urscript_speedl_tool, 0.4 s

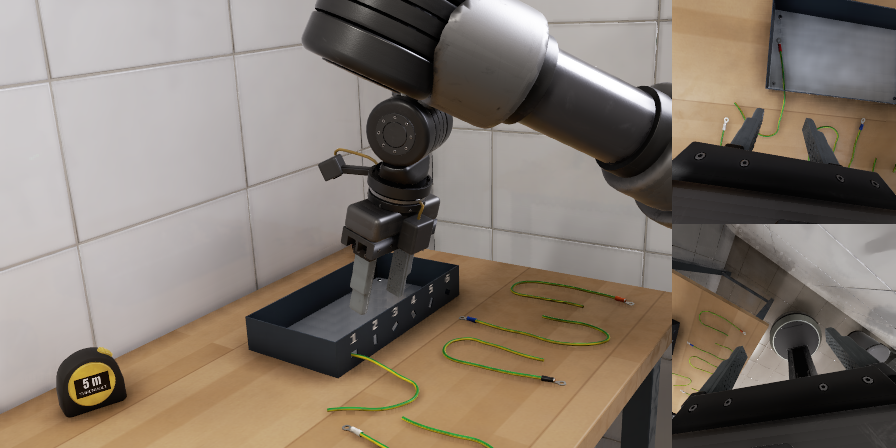R 551 167 1084, 0 100 0, 99 0 13, 110. L 29 340 828, -19 96 18, 69 0 72, 55. Camera 1298, -2 29 96, 100 6 0

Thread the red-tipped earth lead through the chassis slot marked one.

speedl(in_tool([0.000, 0.000, 0.000, 0.00, 0.00, 0.00]), a=5) # right
rq_move(0) # right
speedl(in_tool([-0.012, 0.000, -0.038, 0.00, 0.00, 0.00]), a=5) # left
rq_move(128) # left
